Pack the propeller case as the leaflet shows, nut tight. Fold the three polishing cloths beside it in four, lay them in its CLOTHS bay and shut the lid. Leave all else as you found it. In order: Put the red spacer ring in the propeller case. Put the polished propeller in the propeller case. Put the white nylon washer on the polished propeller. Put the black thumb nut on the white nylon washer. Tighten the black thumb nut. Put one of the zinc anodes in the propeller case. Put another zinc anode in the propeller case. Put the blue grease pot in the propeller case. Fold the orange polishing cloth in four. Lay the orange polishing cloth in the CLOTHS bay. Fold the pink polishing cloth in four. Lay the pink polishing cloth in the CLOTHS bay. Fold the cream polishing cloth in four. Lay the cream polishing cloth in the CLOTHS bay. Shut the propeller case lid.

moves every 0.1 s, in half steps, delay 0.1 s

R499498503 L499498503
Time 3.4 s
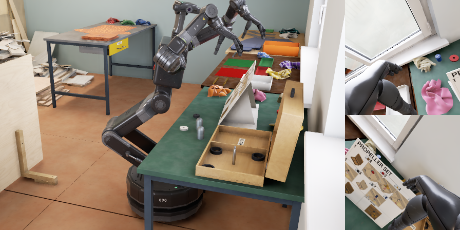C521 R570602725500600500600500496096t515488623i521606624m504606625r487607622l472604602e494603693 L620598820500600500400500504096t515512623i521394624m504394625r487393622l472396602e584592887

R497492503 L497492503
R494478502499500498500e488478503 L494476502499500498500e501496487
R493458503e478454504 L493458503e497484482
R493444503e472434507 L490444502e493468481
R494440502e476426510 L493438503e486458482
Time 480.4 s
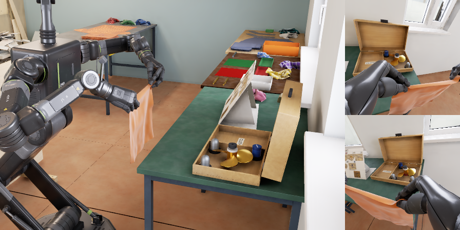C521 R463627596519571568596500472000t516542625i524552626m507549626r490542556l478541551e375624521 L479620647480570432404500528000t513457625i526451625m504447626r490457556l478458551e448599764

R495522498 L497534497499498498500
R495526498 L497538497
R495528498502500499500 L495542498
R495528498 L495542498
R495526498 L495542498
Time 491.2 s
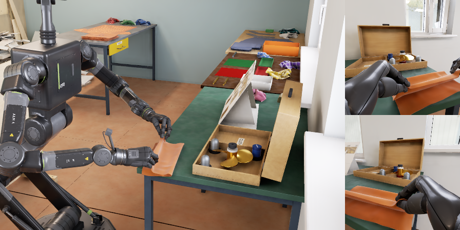C521 R483681588550565558586454478000t516542625i524551626m507549625r490542556l478541551e366656537 L492680641517565426414546521000t513457625i526451625m504447626r490457556l478458551e428656752

R491508499499496496500 L482516503499496496500
R491510499499498496500 L484514502499496496500
R493506498499498496500 L487510501499498496500
R496504500 L490508502
hold
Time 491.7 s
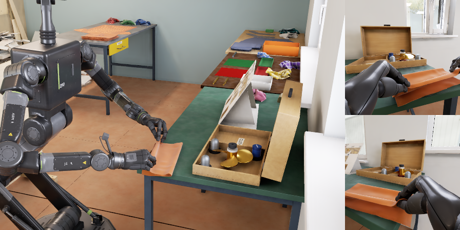C521 R481684588550564559585451481000t516542625i524551626m507549625r490542556l478541551e365655536 L488684642521564426415549518000t513457625i526451625m504447626r490457556l478458551e420662751

hold
hold
hold
Rt501518492i497490496m498493495r500500501l500500501 Lt504479492i495508497m501510495r500500501l500500501
Rt500506496i499499498m499502498r500499504l501499504 Lt503493496i497499499m502502497r500500503l501501504
Rt499493499i500510501m500511500r501497506l501498507 Lt502507499i499490501m502493499r500501506l501502507
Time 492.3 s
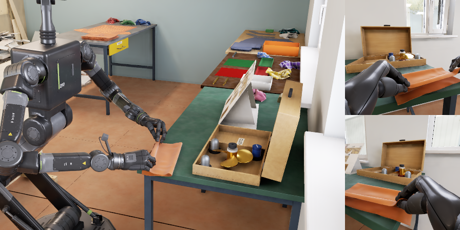C521 R481684588550564559585450481000t516542625i525551626m506549625r490542557l478541552e365654536 L487684642521563425415550518000t513457625i525451625m505447626r490457556l478458551e419663751

Rt499489500i500512500m501513501r500499505 Lt502512499i499492499m501491499r500502505l500502504
Rt499487501i499510500m501513501 Lt502512499i500487499m501492500r500501503
Rt500493500i499505499m500506500r500500502l500500502 Li500490499r500500502l500500502
Rt500498500i499501500m500501500r500500502 Lt500503500i500495500m500499500r500500502
Ri500499500r500500502 Lr500500502
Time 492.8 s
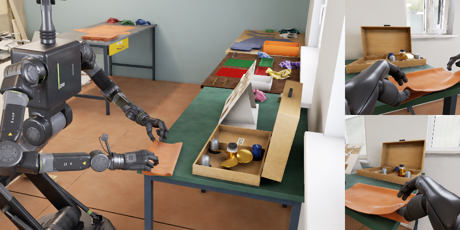C521 R481684587550564559585450481018t515531624i524563625m506564625r490541563l478539558e365654536 L487684642521563426415550518018t515470624i524436625m507437625r490458563l478460557e419663751

Rr500500502 Lr500500502l500500501
Rr500500502 Lt500499500r500500502
Lr500501501
Lr500501501l501501501
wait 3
L502500499
hold
hold
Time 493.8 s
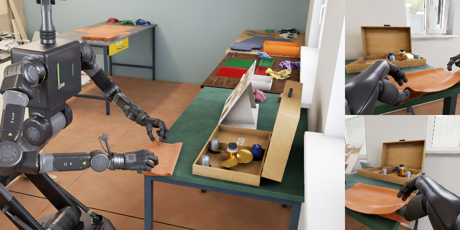C521 R481684588550564559585450481016t515531624i524562626m506562625r490541566l478539559e365654536 L487684642521563426415550518017t515469624i523437625m506437625r490460566l479461560e419663751

hold
R495498493 L497496510
R488496485 L495494521
R480494476 L494490535
R476492471 L492486540
R477490468 L493480542
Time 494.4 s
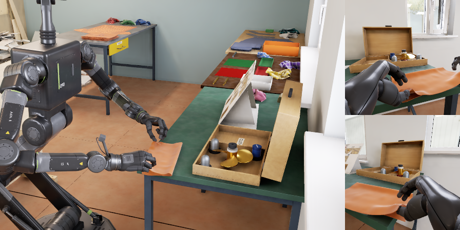C521 R478683584550564559585450481016t515531624i524562626m506562625r490541566l478539559e363652534 L487683646521564426415550518017t515469624i523437625m506437625r490460566l479461560e418661754

R478488466 L496474540
R483486464 L501468536
R488486464501498502500 L506464532501500502500
R493484466501498504500 L511462528503500507500
R498480468501498508500 L514460525504502511500
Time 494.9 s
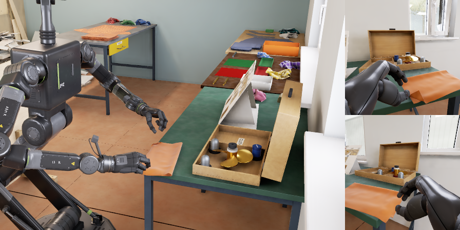C521 R474681576550564559585450482016t515531624i524562626m506562625r490541566l478539559e359643528 L486677655521564426415549518016t515469624i523437625m506437625r490460566l479461560e416653763

R503478475500496515500 L518458519507504517500
R508478477499494520500 L519460516508504520500
R510478481501494519500 L520464513508502520500
R509482484501496519500 L518470512507502519500e545426510
R508482488501496519500 L517472510507502519500e539434506
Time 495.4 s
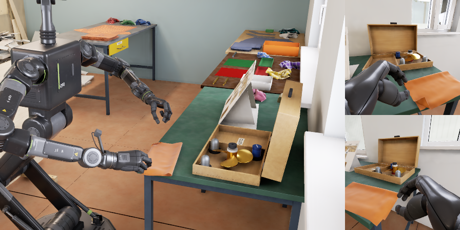C521 R475676570538569561591463485016t515531624i524562626m506562625r490541566l478539559e366624520 L490667660509570429409534523016t515469624i523437625m506437625r490460566l479461560e429635769

R510482487498496518500 L517472510507502519500
R511482489499494520500e546424497 L514472509507502519500
R511484489499494520500e546426501 L514470509507504517500
R509484490500496517500 L514474509506502515500
R505488491499498513500 L509482507504502511500
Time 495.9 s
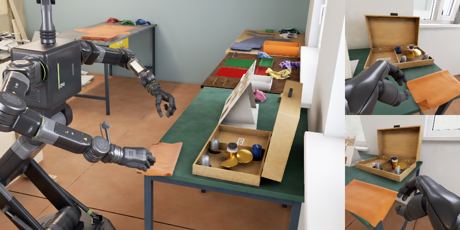C521 R477672567524574563597478489016t515531624i524562626m506562625r490541566l478539559e377606518 L494660662496575434405519526016t515469624i523437625m506437625r490460566l479461560e436621770

R502492495 L503488503503502507500
hold
hold
hold
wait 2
B505500500
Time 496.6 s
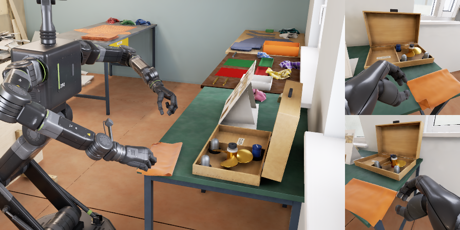C521 R477671566520575562598482490016t515531624i524562626m506562625r490541566l478539559e381599518 L495659663492576435405514527016t515469624i523437625m506437625r490460566l479461560e438617770

B517500500
B531499500
R508504499501500502500 B541499500
B541499501
B532500501
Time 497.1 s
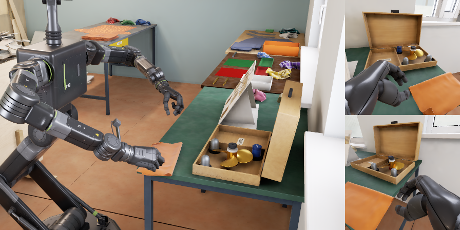C521 R487671563521575562598482489016t515531624i524562626m506562625r490541566l478539559e392599516 L505658660493576435405514527016t515469624i523437625m506437625r490460566l479461560e449618767

B515500500
hold
hold
hold
hold
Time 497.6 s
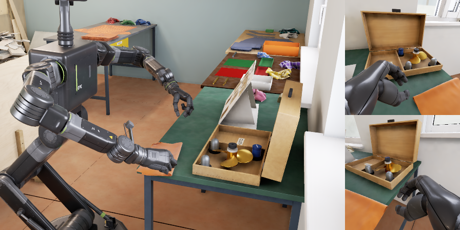C521 R494670561521575562598482490016t515531624i524562626m506562625r490541566l478539559e398599513 L512658658493576435405514527016t515469624i523437625m506437625r490460566l479461560e456617765

hold
hold
hold
hold
L496496501
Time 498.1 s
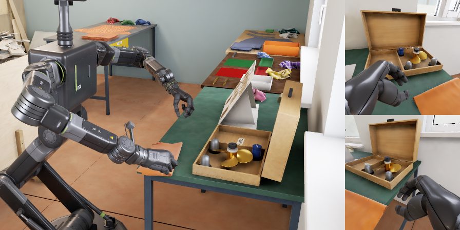C521 R496671560520575563598483490016t515531624i524562626m506562625r490541566l478539559e400599513 L514659658492576435405514527016t515469624i523437625m506437625r490460566l479461560e456618765

hold
R499500503499498498500t500496500i500505500m500505500 L497500499t500496500i500504500m500505500
R497502503500492494500t500490500i500510500m500510500 L495502493502500499500
R494504507499484487500t500486500i500514500m500514500 L489506489506500500500t500496500
R490508508497478482500 L485508484509500501500t500496500i500504500m500503500
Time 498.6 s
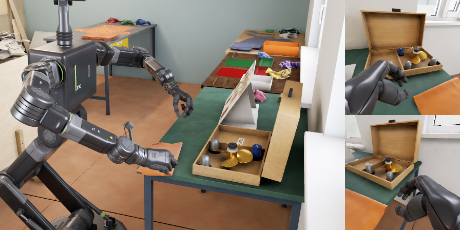C521 R495671561520575563598481492024t515528624i524566626m506567625r490541566l478539559e399600513 L513659657492576436405514527011t515466624i523440625m506441625r490460566l479461560e456618765

R489510511497476475500 L484508481511500500500t500498500i500501500m500501500
R489510511497474475500 L483510479511500500500t500492497i500503499m500504498r500500498l500499498
R488510513497472475500 L483510479511498500500t499500500i500500501m500501500r500501500l500499500
R491508514497472475500 L481510479511498500500t500494498i500503499m500503499r500500499l500500499
R490510513497474475500 L484510481511500500500t501490496i499506498m500505498r500500498l500500498
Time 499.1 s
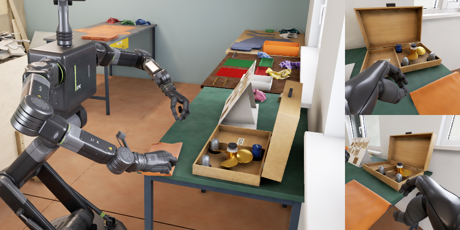C521 R493674564521573565592463513045t515517624i524577626m506577626r490541566l478539559e399607513 L509662653492581442405511528001t515460623i523443625m506445624r490460565l479461558e460621761

R490508513497474477500 L484510481509500501500t500502501i500501500m500499501r500500501l500500501
R490510513497474477500 L482510481509500501500t500498500i500502500m500501500r500499500l501500500
R490510513497472475500 L481510479511500500500t500504502i500499501m500499501r500499498l501499498
R490510513497472475500 L484510481511500500500t500503502i500499501m500498501r500500501l500500501
R491508514497474477500 L483510479511500500500m500498501
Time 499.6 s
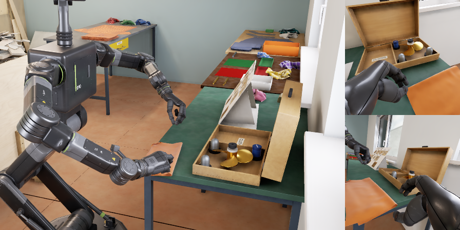C521 R491676566520571568579447532045t515517624i524577626m506577626r490541566l478539559e402613515 L505665648492586449405509528000t515458623i523446625m506446624r490459565l479461559e464624756

R490510513497474477500 L482510481511498500500t500503501r500500502l500500502
R490508513497474475500 L482510481511498500500r500500501l500500501
R490508513497472475500 L484510481511500500500
R491508514495472476500 L483510479511500500500
R491510514496472478500 L484510481510500498500
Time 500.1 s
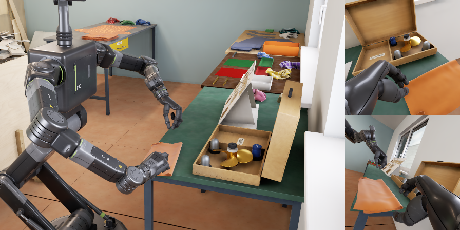C521 R489679570519568570554433551045t515517624i524577626m506577626r490541566l478539559e408619518 L501668643492590458404505528003t515462625i523444626m506444625r490460566l478461560e468628749

R490510513497474477500 L482510481508500499500
R490510513497474477500 L482510481509500501500
R491510514497474475500 L481510479511498500500e521504466
R492510518496476478500 L483508479511498500500
R495514521498482484500 L484508481511500500500
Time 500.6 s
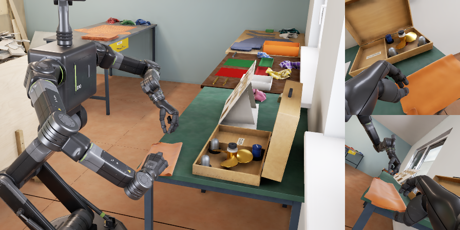C521 R486682573516567572526426563045t515517624i524577626m506577626r490541566l478539559e415623522 L497671638493594466404503528003t515462625i523444626m506444625r490460566l478461560e473631741

R498518527498488490500 L483510483509500501500
R501520530498494494500 L483508483508500499500
R504518531 L485508484508500499500
R503514525 L489506489506500500500
R502510516 L493502494504500500500
